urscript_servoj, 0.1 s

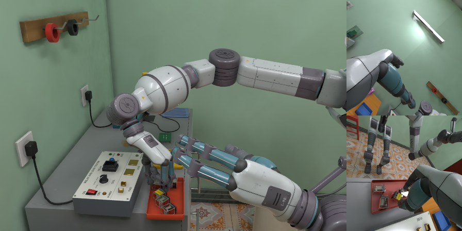R joints 135 19 -106 70 -41 87 78, 768 15 864, 0 0 -100, -83 55 -1, 23, tips 21 27 153, 22 88 155, 8 54 93. L joints 43 28 22 143 40 -43 82, 630 297 1138, 66 -74 10, -66 -64 -39, 119, tips 21 13 152, 30 -130 154, 6 -130 154. Torso joints 278. Camera 657 797 1405, 7 -92 -37, -100 -8 -1
servoj([2.3605, 0.3316, -1.8480, 1.2162, -0.7169, 1.5266, 1.3687]) # right
rq_move(205) # right
set_thumb([0.021, 0.027, 0.153]) # right
set_index([0.022, 0.088, 0.155]) # right
set_middle([0.008, 0.054, 0.093]) # right
servoj([0.7584, 0.4941, 0.3805, 2.4932, 0.6962, -0.7487, 1.4235]) # left
rq_move(0) # left
set_thumb([0.021, 0.013, 0.152]) # left
set_index([0.030, -0.130, 0.154]) # left
set_middle([0.006, -0.130, 0.154]) # left
set_torso([0.278])

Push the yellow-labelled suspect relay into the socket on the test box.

servoj([2.3507, 0.3692, -1.8548, 1.2652, -0.7301, 1.5047, 1.3681]) # right
set_thumb([0.022, 0.027, 0.154]) # right
set_index([0.022, 0.089, 0.155]) # right
set_middle([0.008, 0.054, 0.094]) # right
